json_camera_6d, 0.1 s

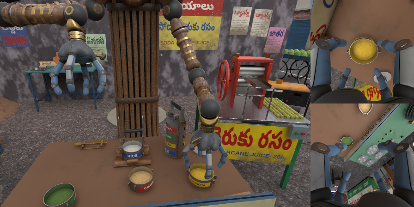R -284 -53 675, 6 100 -3, 7 -4 -100, 129, tips 0 -74 179, 74 0 179, 0 74 179, -74 0 179. L 225 282 842, 0 93 36, -100 -1 3, 128, tips 0 74 179, 74 0 179, 0 -74 179, -74 0 179. Base. Camera 680, 0 -93 -37
{"right": {"position": [-0.284, -0.053, 0.675], "rotation": [0.996, -0.055, 0.071, 0.069, -0.037, -0.997], "gripper": 0.129, "thumb": [0.000, -0.074, 0.179], "index": [0.074, 0.000, 0.179], "middle": [0.000, 0.074, 0.179], "ring": [-0.074, 0.000, 0.179]}, "left": {"position": [0.225, 0.282, 0.842], "rotation": [-0.032, 0.362, -0.932, -0.999, -0.008, 0.031], "gripper": 0.128, "thumb": [0.000, 0.074, 0.179], "index": [0.074, 0.000, 0.179], "middle": [0.000, -0.074, 0.179], "ring": [-0.074, 0.000, 0.179]}, "base": [0.000, 0.000, 0.000]}

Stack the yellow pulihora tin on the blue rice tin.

{"right": {"position": [-0.284, -0.053, 0.675], "rotation": [0.996, -0.056, 0.070, 0.068, -0.037, -0.997], "gripper": 0.129, "thumb": [0.000, -0.074, 0.179], "index": [0.074, 0.000, 0.179], "middle": [0.000, 0.075, 0.179], "ring": [-0.075, 0.000, 0.179]}, "left": {"position": [0.225, 0.283, 0.846], "rotation": [-0.034, 0.369, -0.929, -0.999, -0.015, 0.031], "gripper": 0.129, "thumb": [0.000, 0.074, 0.179], "index": [0.074, 0.000, 0.179], "middle": [0.000, -0.074, 0.179], "ring": [-0.075, 0.000, 0.179]}, "base": [0.000, 0.000, 0.000]}
